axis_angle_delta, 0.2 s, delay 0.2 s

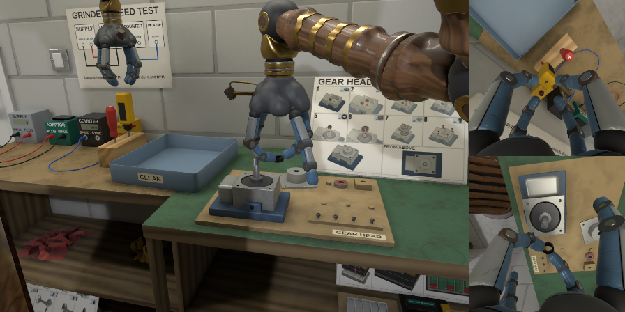R 542 -124 996, 0 0 -100, 75 -66 0, 18, tips 0 -19 162, 121 0 175, 0 19 162, -120 0 175. L 775 513 1131, 0 0 -100, -99 -16 0, 52, tips 0 36 179, 36 0 179, 0 -35 178, -35 0 179. Base. Camera -123 -333 1251, 85 41 -33, 42 -91 -4

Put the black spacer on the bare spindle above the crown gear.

right position: -0.8 4.5 2.1; rotation: 0.01 -0.02 1.00 14.5; gripper: 0.3; thumb: 0.0 0.4 -0.3; index: -0.5 0.0 0.2; middle: 0.0 -0.5 -0.3; ring: 0.3 0.0 0.1
left position: 0.0 0.0 0.0; gripper: 5.2; index: 0.0 0.0 -0.1; middle: 0.0 0.0 0.0; ring: 0.0 0.0 0.0
base: 0.0 0.0 0.0
